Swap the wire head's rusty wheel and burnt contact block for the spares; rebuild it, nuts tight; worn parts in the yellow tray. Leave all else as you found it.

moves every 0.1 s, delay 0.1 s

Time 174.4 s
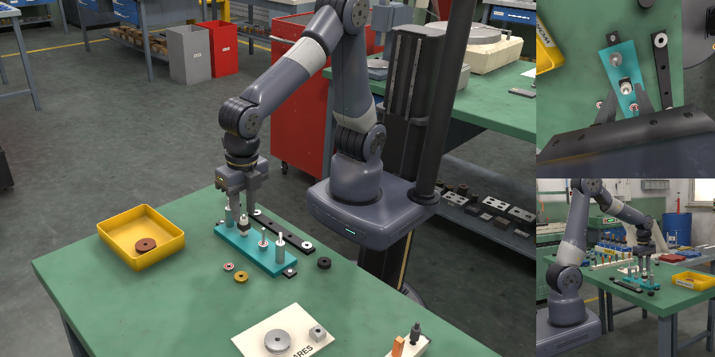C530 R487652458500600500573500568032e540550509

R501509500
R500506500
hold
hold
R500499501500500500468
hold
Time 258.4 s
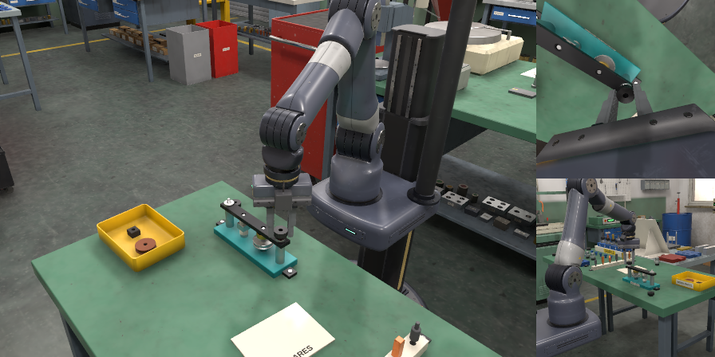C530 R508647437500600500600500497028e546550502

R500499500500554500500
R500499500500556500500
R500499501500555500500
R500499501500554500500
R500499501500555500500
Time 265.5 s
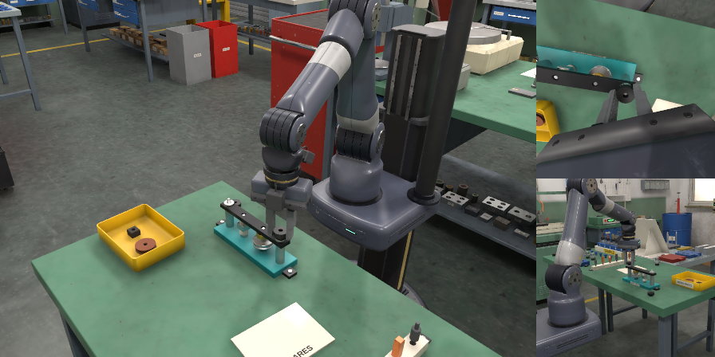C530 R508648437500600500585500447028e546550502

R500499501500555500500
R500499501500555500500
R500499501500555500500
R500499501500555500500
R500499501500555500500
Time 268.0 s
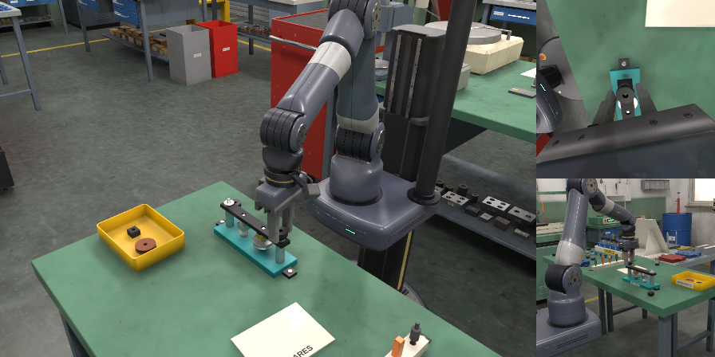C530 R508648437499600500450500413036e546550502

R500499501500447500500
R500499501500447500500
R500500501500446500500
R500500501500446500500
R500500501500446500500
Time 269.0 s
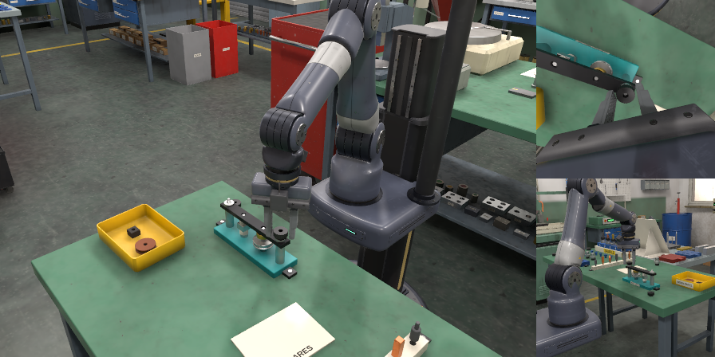C530 R508648437500600500600500505036e546550502

R500499501500446500500
R500499500500447500500
R500499500500450501500
R500500501500468501500
R500500501500489500500
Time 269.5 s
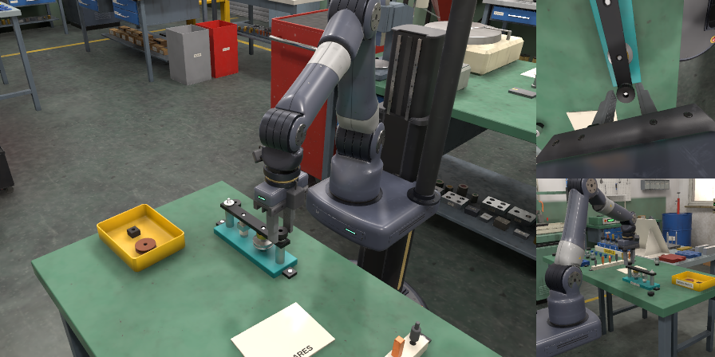C530 R508648436500600500558500581036e546550502

hold
R500499501500500500464
hold
hold
hold
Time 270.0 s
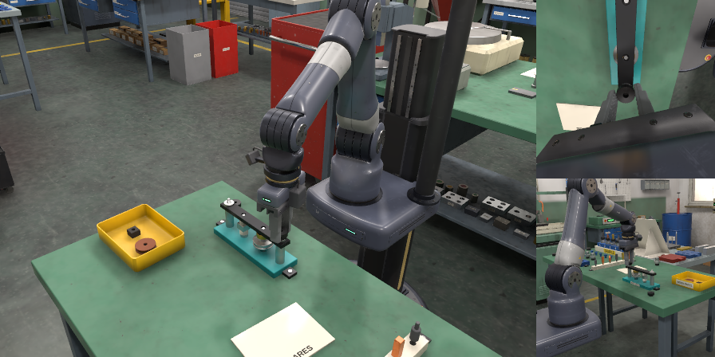C530 R508648437499600500550500587029e546550502

hold
hold
R500500501500523500500
R500500501500546500500
R500500501500554500500
R500500501500555500500
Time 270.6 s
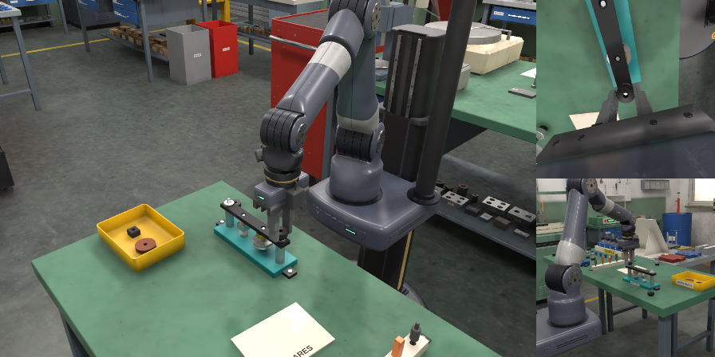C530 R508648437500600501576500565028e546550502

R500500501500555500500
R500500501500554500500
R500500501500555500500
R500500501500554500500
R500500501500554500500
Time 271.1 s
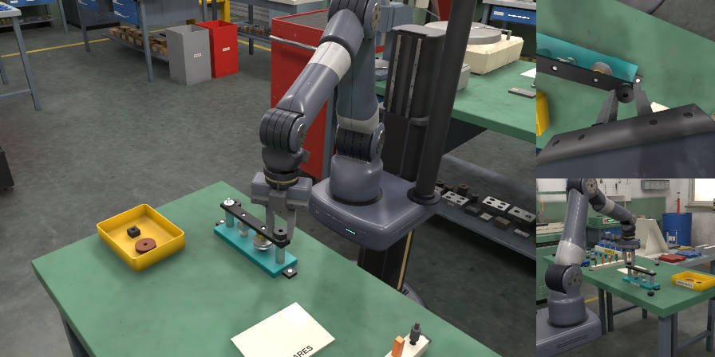C530 R508648437500600501591500459028e546550502

R500500501500554500500
R500500501500549500500
R500500501500542500500
R500500501500538500500
R500500501500539500500
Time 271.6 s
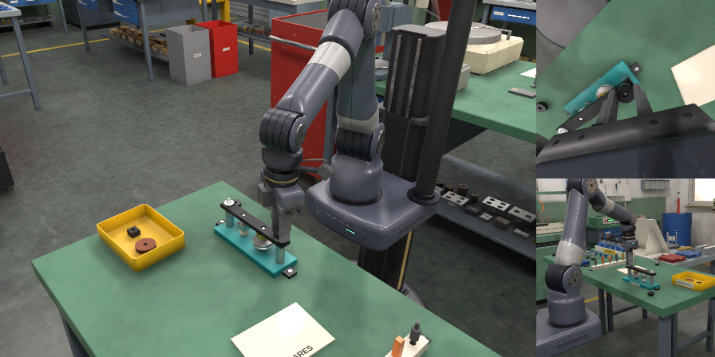C530 R508648437500600500525500403028e546550502

R500500501500539500500
R500500501500536500500
R500499501500523500500
hold
hold
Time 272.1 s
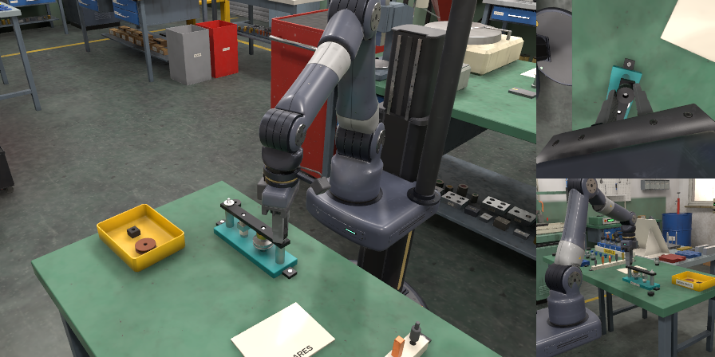C530 R508648437500600500471500404029e546550502

hold
R500499501500501501512
hold
R500499501500501500500
hold
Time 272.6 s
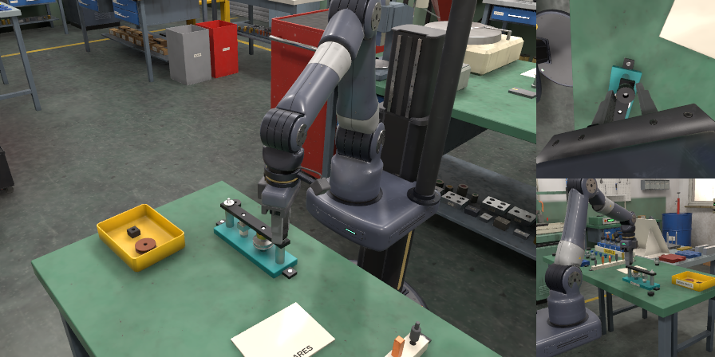C530 R508648437499600500469500405040e546550502

R500497500
R500491501
R498487504500497500500
R496487510500493500500
R491490520499484500500
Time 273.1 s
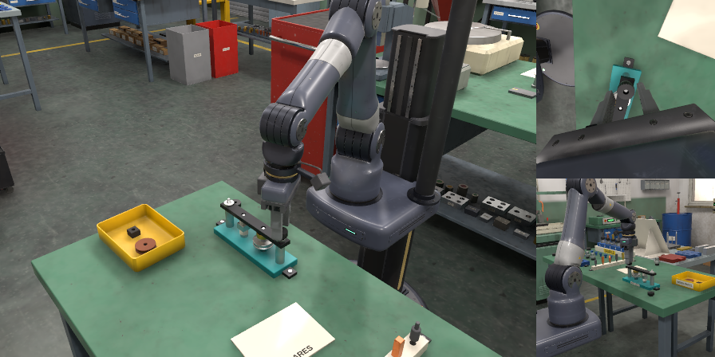C530 R507644438500600501472501404040e547549505

R485494532499472500500
R482498538500463500500
R482499538501458500500
R483499537501456500500
R484500535500455501500
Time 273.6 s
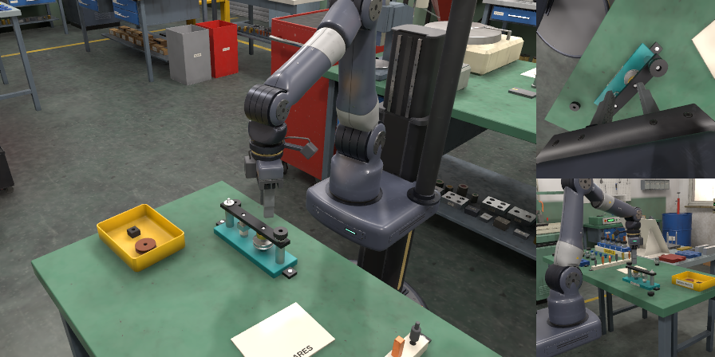C530 R500642453500600500525500403040e548547513

R485500532500455501500
R486500532501455500500
R486501532501455500500
R486502531500456500500
R485504532500455501500
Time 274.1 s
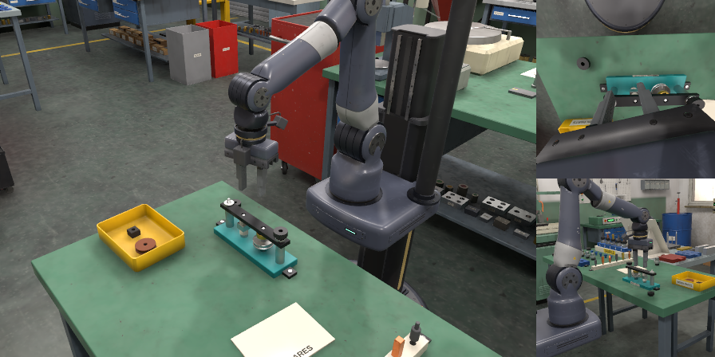C530 R491642471500600500589500454040e549546520

R484507532501455501500
R485513531501456501500
R485521531500456500500
R488528527500459500500
R492533518501466501500
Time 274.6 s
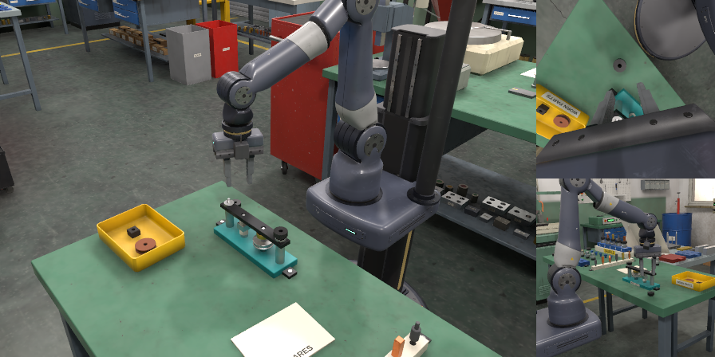C530 R482648488500600500593500536040e546546523

R496529509501477501500
R498520503500489500500
R500511501500496500500
R501504500
hold
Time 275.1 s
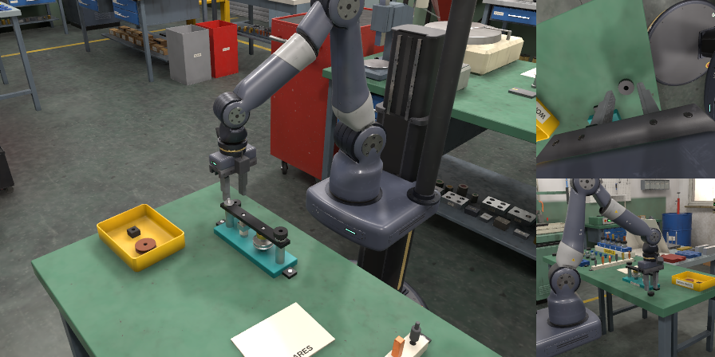C530 R480662493500600500573500568040e539548521

hold
hold
R500504500
R500508501
R500511501
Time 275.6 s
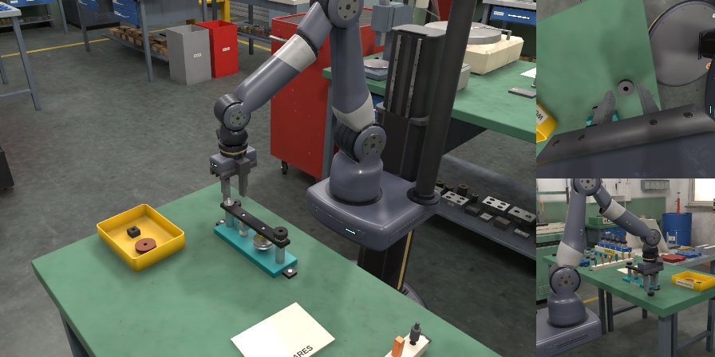C530 R480663493500600500573500568040e538548520

R500512501
R500510500
R500506500
hold
hold
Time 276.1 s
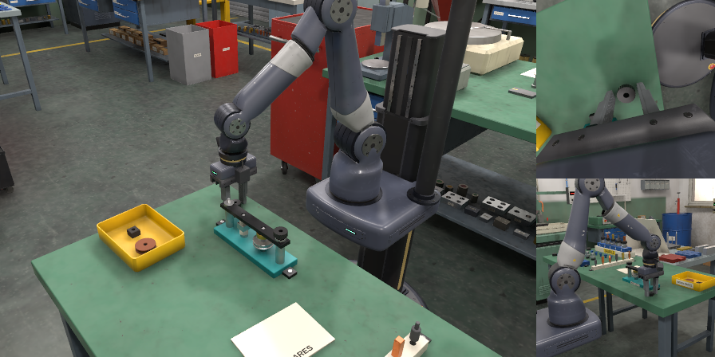C530 R480668493500600500573500568040e535549519

R500500501500500500460
hold
hold
hold
hold
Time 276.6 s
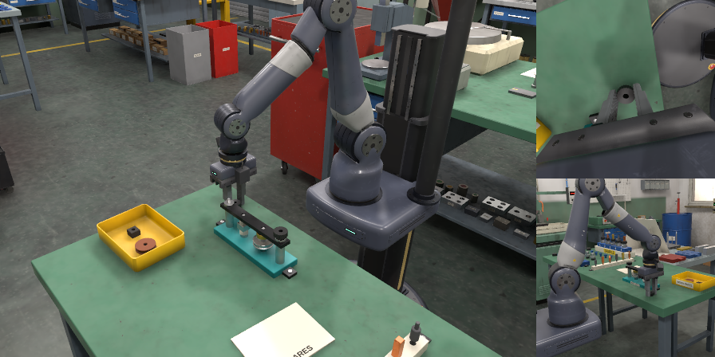C530 R480668493500600500573500568029e535549519

hold
R501493500500498500500
R501485499500494500500
R500472498500484500500
R500462495500472500500
R500460489500464500500
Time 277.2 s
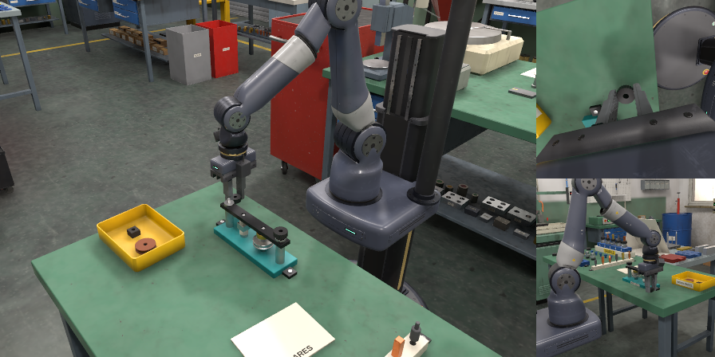C530 R480661493500600500564500577028e539548520

R499462483500459500500
R498469475500457500500
R497477467500457500500
R497487462500460500500
R498495462499466500500
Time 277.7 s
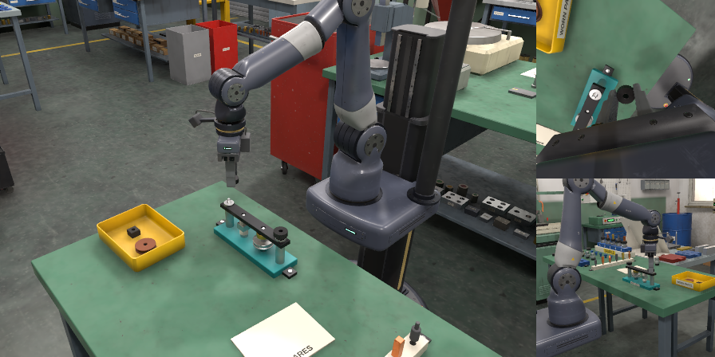C530 R479642479499600501486499599028e543547519

R498502472499478500500
R499505484500488500500
R499504494
R500501499
R500500501499500500500
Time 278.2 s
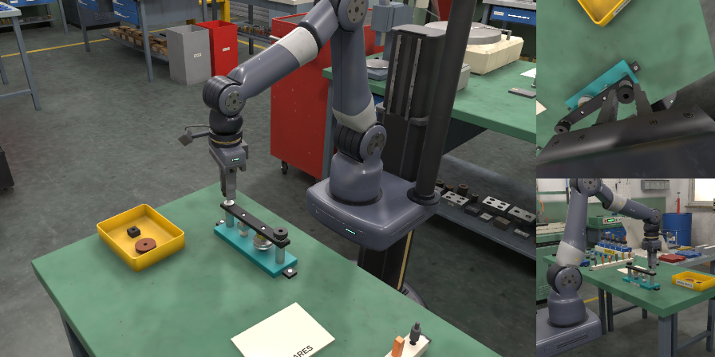C530 R478644468499600501458499591028e540548514

hold
hold
hold
R500501500
R500503500
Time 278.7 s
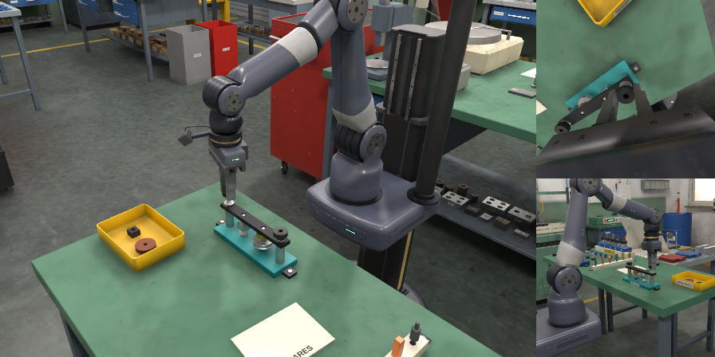C530 R478644468499600500458500591028e540548514

R500505500
R500505500
R500505500
R500504501
R500502501
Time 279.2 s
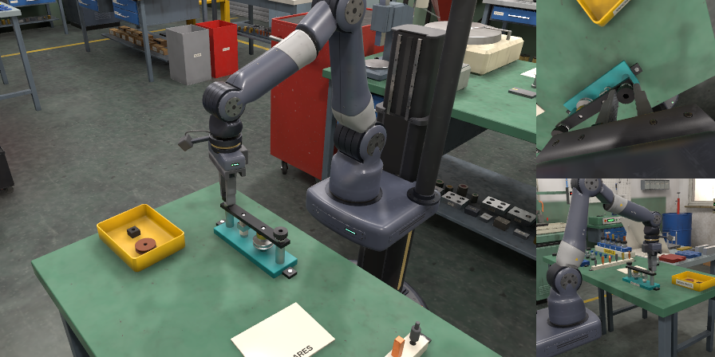C530 R478646468499600500458500591028e539549514

hold
hold
R500502501500522500500
R500502501500543500500
R500502501500550500500
R500502501500551500500
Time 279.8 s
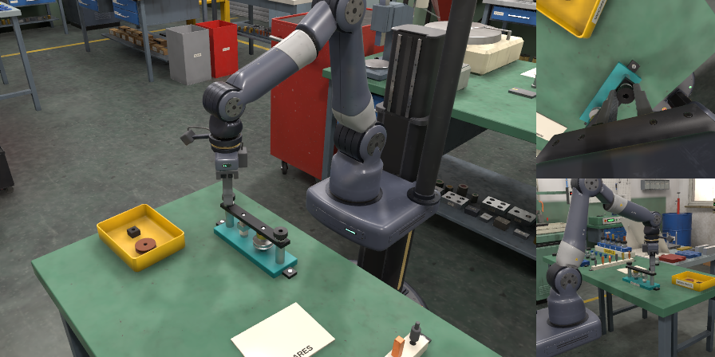C530 R478647468499600500498500600028e539549514

R500502501500552500500
R500502501500552500500
R500502501500553500500
R500502501499552500500
R500502500499552500500
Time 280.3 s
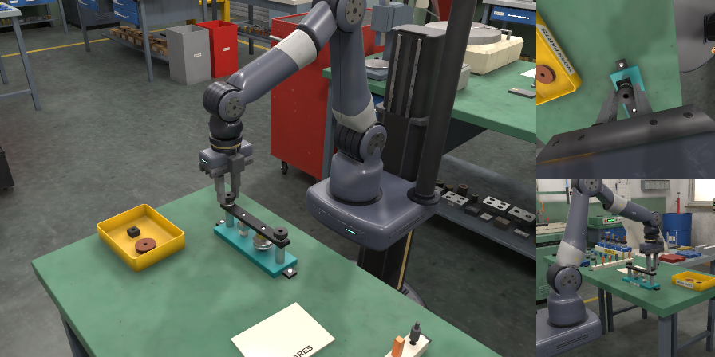C530 R478647469499600501582500558028e539549514

R500502500500552500500
R500502500500552500500
R500502500499553500500
R500502500499552500500
R500502500500552500500
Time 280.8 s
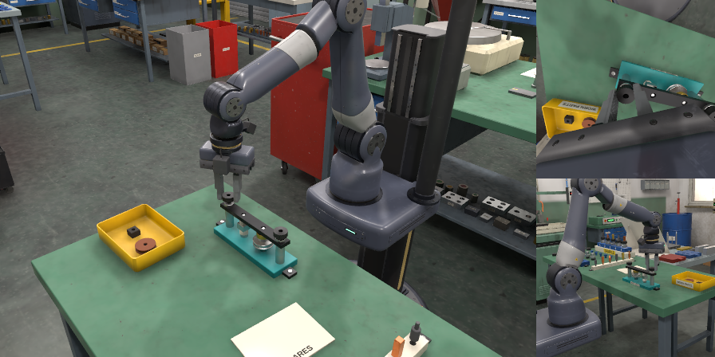C530 R479647469500600500593501464028e539549514

R500502500500551500500
R500502500499552500500
R500502500499552500500
R499502500500552500500
R499502500500552500500
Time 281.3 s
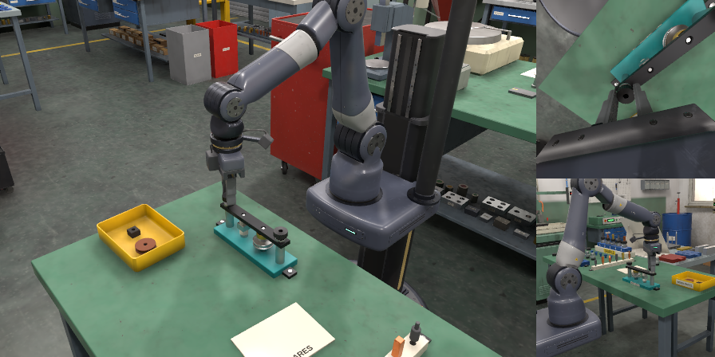C530 R479647468500600501523501403028e539549514

R499502500499553500500
R499502500499552500500
R499502500500552500500
R499502500500553500500
R499502500499552500500
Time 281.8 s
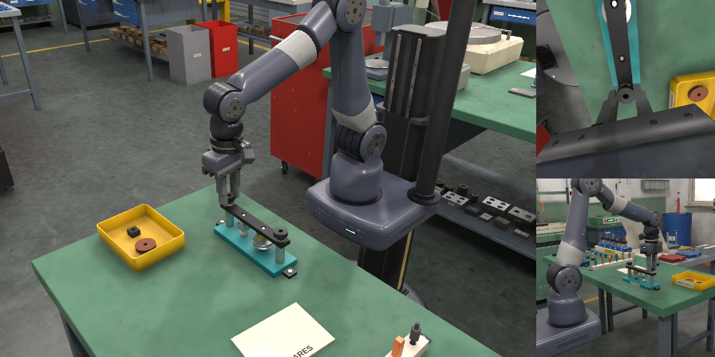C530 R479647468500600501432500427028e539549513

R499502500500552500500
R499502501500552500500
R499502501500552500500
R499502501500552500500
R499502501500552500500
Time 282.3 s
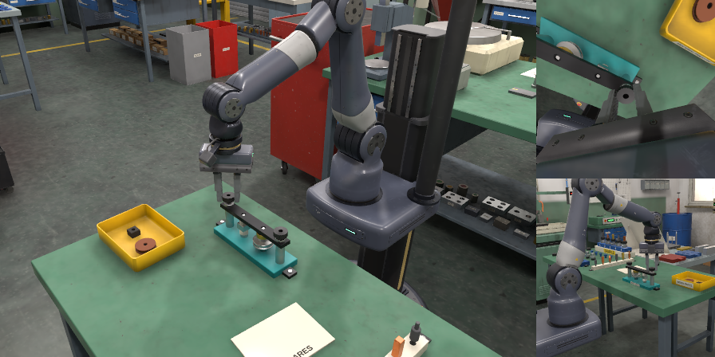C530 R479647468500600500401500516028e539549513

R499502501500548500510
R499502501500531500508
R500502501500512500500
hold
hold
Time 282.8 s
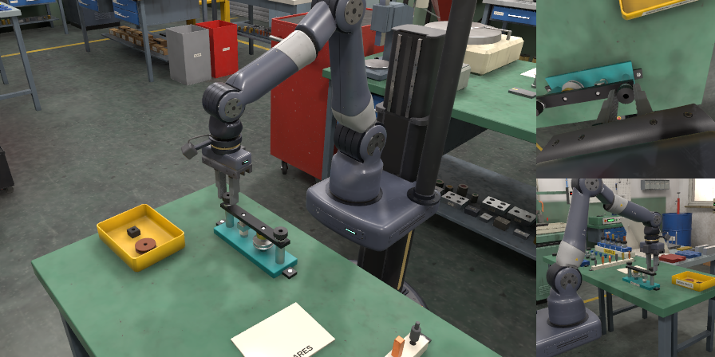C530 R478647468500600500425500566032e539549513

hold
R500500501500496500500
R500499501500477500500
R500499500500456500500
R500499500500447501500
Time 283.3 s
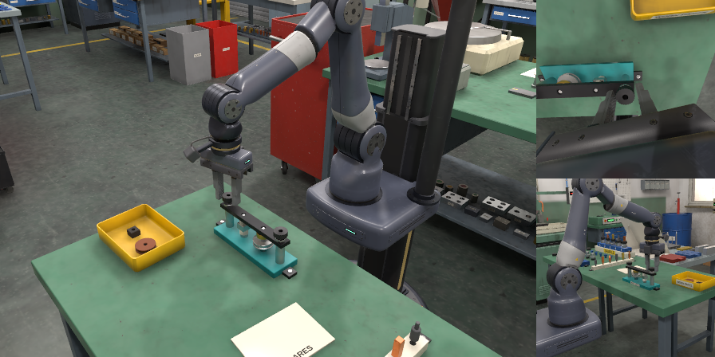C530 R478647468500600501411500546036e538549513

R500499501500445500500
R501499501500444500500
R501500501500445500500
R501499501500445500500
R500499501500444500500
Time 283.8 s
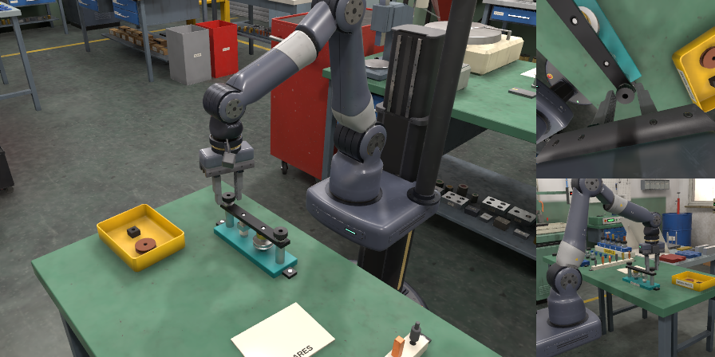C530 R478647468499600501415500447036e539549513

R500499501500445500500
R500499500500445500500
R500499500500444500500
R500499501500444500500
R500500501500446500500
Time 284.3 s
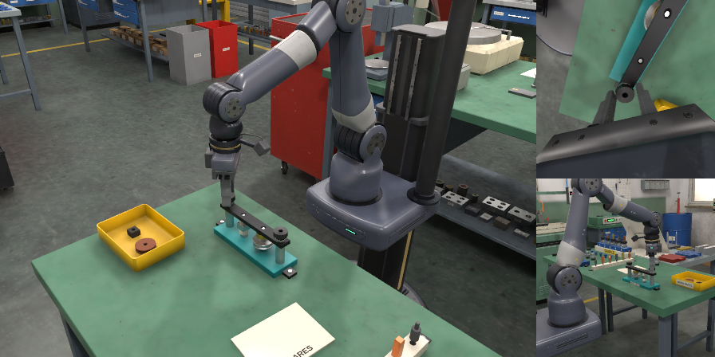C530 R478647468499600500504500400036e539549514

R501500501500445500500
R501500501500445500500
R500499500500444500500
R500499500500445500500
R500500501500446500500
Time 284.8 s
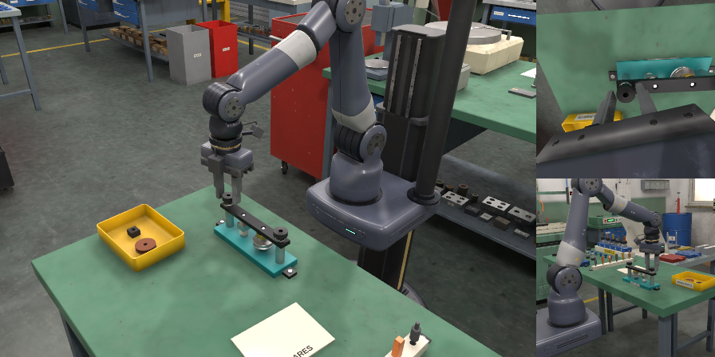C530 R478647468500600500589500453036e539549514

R500500501500444501500
R500500501500444501500
R501499500500445500500
R500499500500446500500
R500500501500445500500
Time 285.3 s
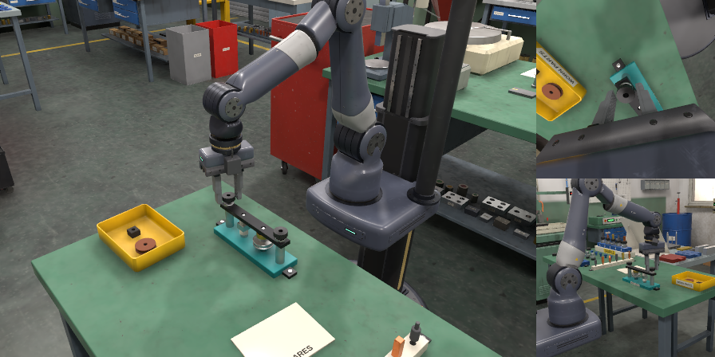C530 R479647468500600500579500562036e539549514

R500500501500444501500
R500500501500445501500
R500499501500445500500
R500499500500445500500
R500500500500449500500
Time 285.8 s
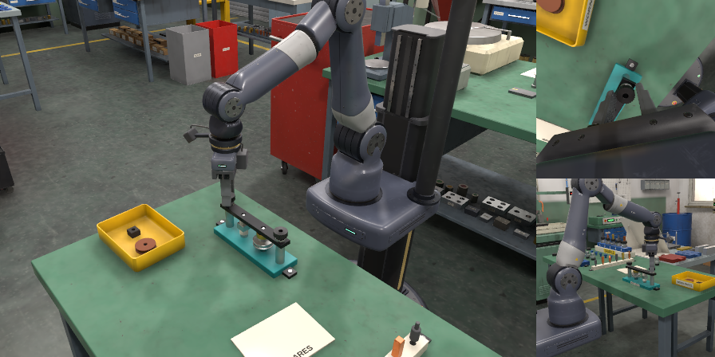C530 R478647468500600500486500599036e539549514

R501500501500468500500
R501500501500489500500
hold
R500499500500500500464
hold
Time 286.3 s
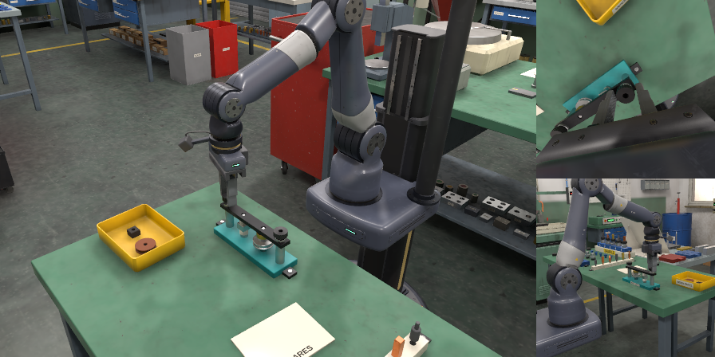C530 R479647468500600500458500591036e539549514

hold
R500500501
hold
hold
R500500501500523500500
R500500501500547500500
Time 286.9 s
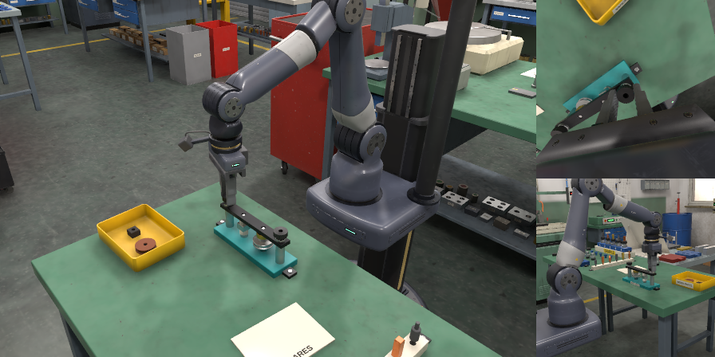C530 R478647468500600500462500593028e539549514

R500500501500554500500
R500500501500555500500
R500500500500556500500
R500500500500556500500
R500500500500555500500
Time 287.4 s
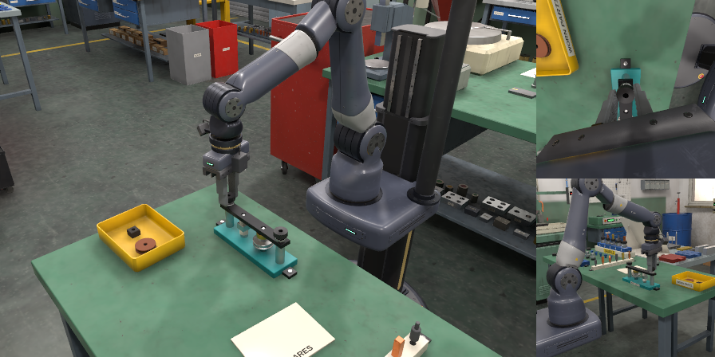C530 R479647468500600500568500573028e539549514

R500500500500555500500
R500500500500555500500
R500500500500555500500
R500500500500555500500
R500500500500556500500
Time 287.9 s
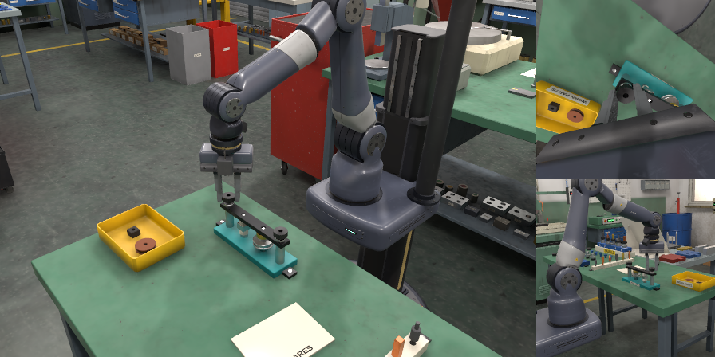C530 R479647468500600501598501478028e539549514

R499500500499555500500
R499500500499555500500
R499500500500555500500
R499500500500555500500
R499500500499555500500
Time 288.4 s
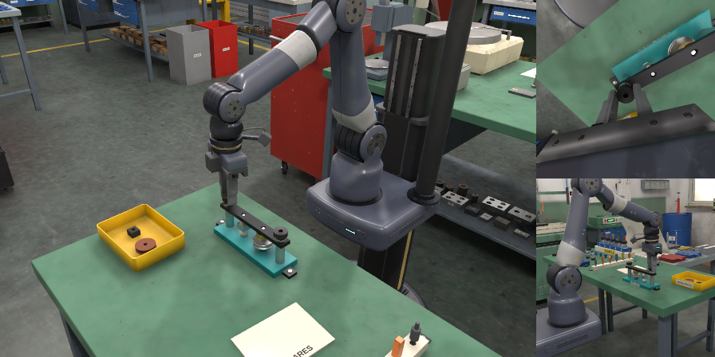C530 R479647468500600501529501404028e539549514

R499500500499555500500
R499500500500556500500
R499500501500555500500
R499500501499555501500
R499500501500555501500
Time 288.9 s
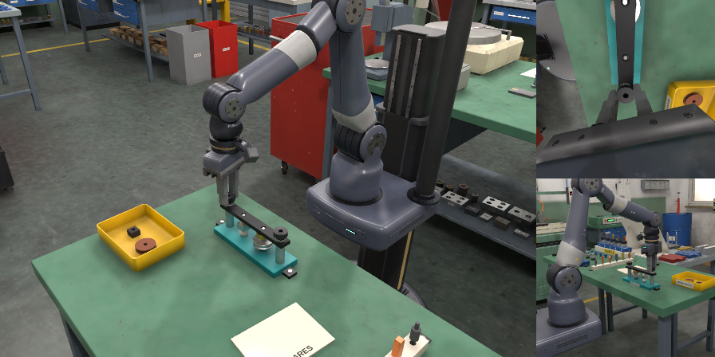C530 R479647468500600500432500427028e539549514

R499500501500555500500
R499500501500555500500
R499500501500555500500
R499500501500556500500
R500500501500556500500
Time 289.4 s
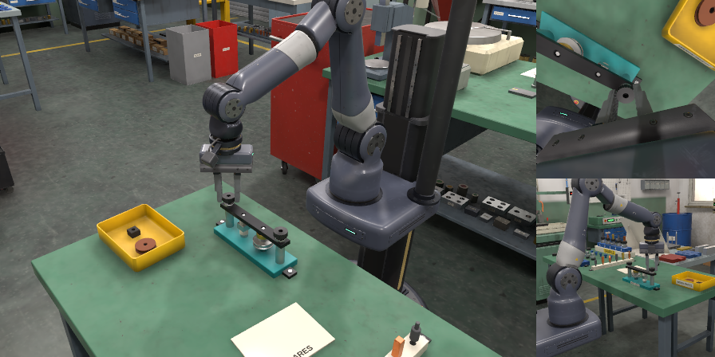C530 R479647468500600500401500511028e539549513

R500500501500552500510
R500500501500532500508
R500500501500512500500
hold
R500500501500496500500
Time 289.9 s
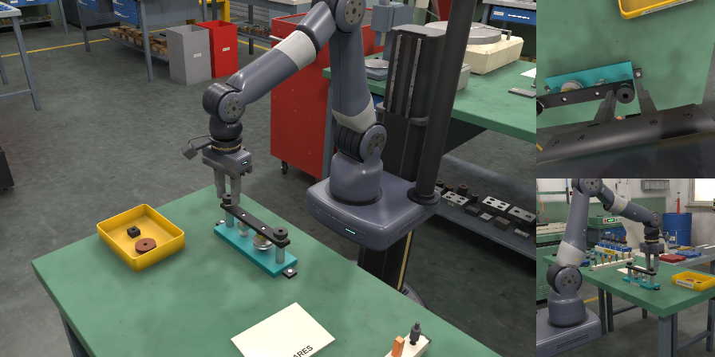C530 R478647468500600500425500566036e539549514

R500500500500476500500
R500499500500456500500
R500499501500447500500
R500499501500445500500
R501500501500445500500
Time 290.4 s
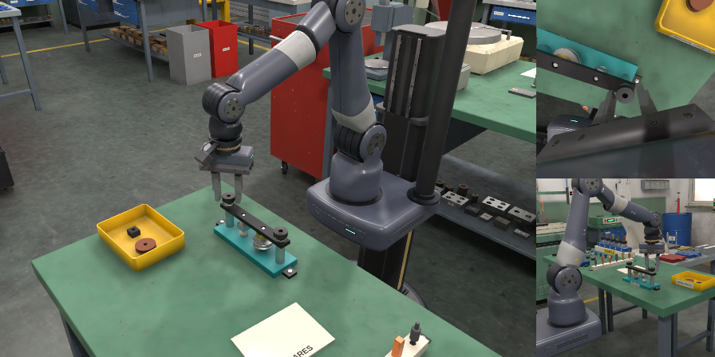C530 R478647468500600501400500507036e538549513

R501500500500444500500
R500500500500444500500
R500499501500445500500
R500499501500445500500
R500500501500444500500
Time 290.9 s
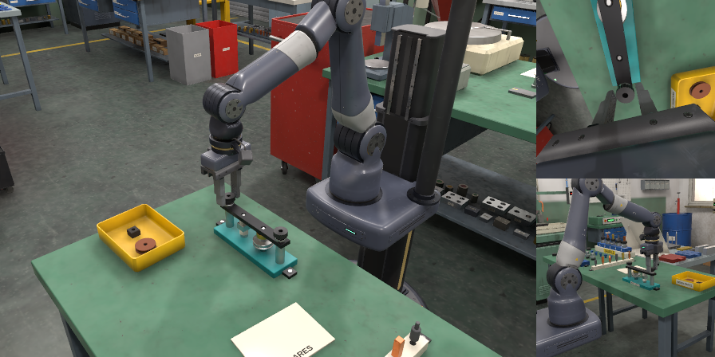C530 R478647468500600501445500417036e539549513

R500500500500445500500
R500500500500444500500
R500499501500445500500
R500499501500445500500
R501500501500444500500
